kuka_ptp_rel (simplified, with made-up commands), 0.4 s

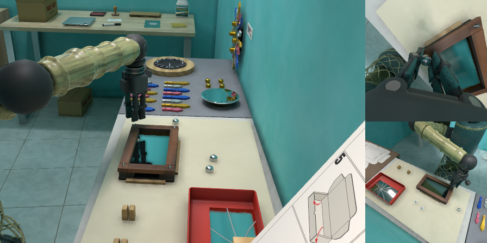R joints 117 16 77 94 -65 -83 -147, 700 118 106, 0 0 -100, 65 -76 0, 22. Torso joints 407. Base. Camera 866 -1093 694, 0 89 -45, 100 2 3

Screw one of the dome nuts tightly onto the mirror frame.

PTP_REL {A1 -1.04, A2 0.09, A3 -0.15, A4 0.44, A5 -1.08, A6 0.58, A7 0.39}
GRIP(16.5)
